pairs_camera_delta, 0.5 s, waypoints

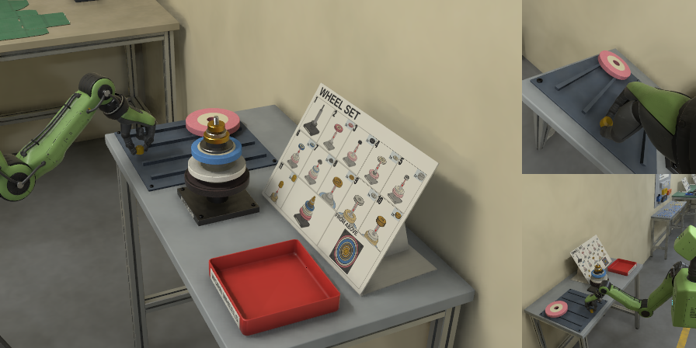R -312 -67 1891, -2 86 50, 83 -27 49, 8, tips 15 31 124, 15 62 125, 6 45 63, -10 43 56. Base. Camera 930, 2 -86 -50

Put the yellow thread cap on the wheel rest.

position x=+0 y=+13 z=+7 rotation rx=+0.3 ry=-0.1 rz=+0.2 grip=-8 thumb thumb_x=+1 thumb_y=+13 thumb_z=-4 index index_x=+2 index_y=-12 index_z=-4 ring ring_x=+0 ring_y=-1 ring_z=+1 | base forward=+0 left=+0 turn_left=+0.0
